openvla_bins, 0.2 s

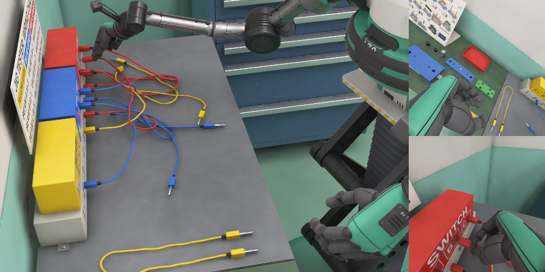R -311 -232 1623, -52 74 43, -22 -60 77, 0, tips 14 40 124, 17 53 125, 6 44 69, -10 41 61, -22 40 55. L 181 116 838, -45 3 89, 56 -77 30, 25, tips 15 -26 124, 21 -67 126, 4 -67 125, -12 -68 122, -27 -69 109. Base. Camera 939, -3 -78 -62

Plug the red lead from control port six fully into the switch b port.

124 128 127 128 128 128 0 128 128 128 128 128 128 128 128 128 128 128 128 128 128 128 128 128 128 128 128 128 68 128 128 128 128 128 128 128 128 128 128 128 128 128 128 128 128 128 128
